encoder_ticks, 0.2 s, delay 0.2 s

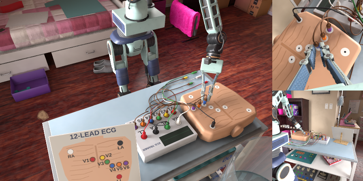R joints -25 53 -6 96 -71 30 132, 647 76 121, 48 -39 -79, -70 -71 -8, 13. Torso joints 421. Base. Camera 1157 -542 860, -65 31 -69, 43 90 0
1764,2654,1985,3141,1242,2391,3548,13,421,0,0,2048

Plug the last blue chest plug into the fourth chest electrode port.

1759,2674,1979,3133,1235,2381,3562,0,421,0,0,2048
